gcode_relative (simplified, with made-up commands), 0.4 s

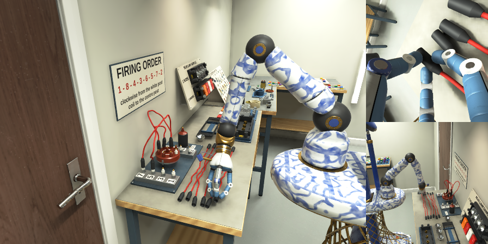R 411 175 47, -1 67 -74, 1 -74 -67, 16, tips 0 -16 147, 15 7 148, -14 7 149. Base. Camera 271 894 623, 32 -87 -37, -94 -34 -3

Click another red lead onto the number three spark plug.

G91 G1 X24.5 Y11.2 Z79.2 A-1.0 B-0.4 C-9.5 S1.1
